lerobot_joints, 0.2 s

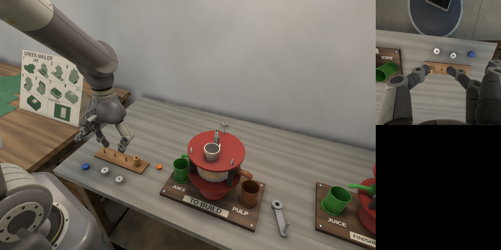R joints -6 1 17 135 -13 57 -101, 352 139 163, -9 0 -100, -30 95 3, 39, tips 0 -32 176, 30 119 162, 0 30 178, -30 125 157. Torso joints 703. Base. Camera 98 -404 658, 60 51 -61, 63 -77 -3
{"j1.pos": -6.4, "j2.pos": 1.1, "j3.pos": 17.3, "j4.pos": 135.3, "j5.pos": -12.7, "j6.pos": 56.7, "j7.pos": -100.7, "grip.pos": 26, "thumb_x.pos": 0.0, "thumb_y.pos": -32.2, "thumb_z.pos": 176.0, "index_x.pos": 30.3, "index_y.pos": 118.7, "index_z.pos": 162.2, "middle_x.pos": 0.0, "middle_y.pos": 30.0, "middle_z.pos": 177.9, "ring_x.pos": -30.3, "ring_y.pos": 124.8, "ring_z.pos": 156.8, "t1.pos": 703.4, "forward.pos": 0.0, "left.pos": 0.0, "turn_left.pos": 0.0}

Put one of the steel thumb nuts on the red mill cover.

{"j1.pos": -10.6, "j2.pos": 7.5, "j3.pos": 20.5, "j4.pos": 136.5, "j5.pos": -10.7, "j6.pos": 47.6, "j7.pos": -91.4, "grip.pos": 26, "thumb_x.pos": 0.0, "thumb_y.pos": -32.7, "thumb_z.pos": 175.9, "index_x.pos": 30.3, "index_y.pos": 124.2, "index_z.pos": 156.6, "middle_x.pos": 0.0, "middle_y.pos": 29.6, "middle_z.pos": 177.9, "ring_x.pos": -30.3, "ring_y.pos": 124.9, "ring_z.pos": 156.7, "t1.pos": 703.4, "forward.pos": 0.0, "left.pos": 0.0, "turn_left.pos": 0.0}
